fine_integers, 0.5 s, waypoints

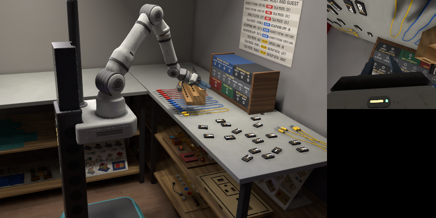R 666 131 165, 85 -26 -46, 4 90 -43, 44. Base. Camera -296 -1557 796, 35 86 -38, 93 -37 3
66579,13070,16486,-2211,20703,-4952,4383,0,0,0

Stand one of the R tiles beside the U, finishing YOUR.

66607,13278,16377,-2199,20709,-4958,4383,133,400,-929
